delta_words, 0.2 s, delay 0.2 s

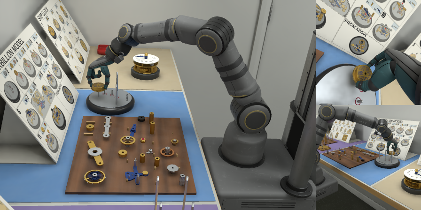R -177 552 1147, -2 100 -9, -97 0 24, 26, tips 13 11 104, 12 62 105, 5 38 53. Base. Camera 1477, 3 47 88, 100 -6 0

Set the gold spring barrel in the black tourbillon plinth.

R down 18 close 15t500512498i501489498m500500500 B500500500
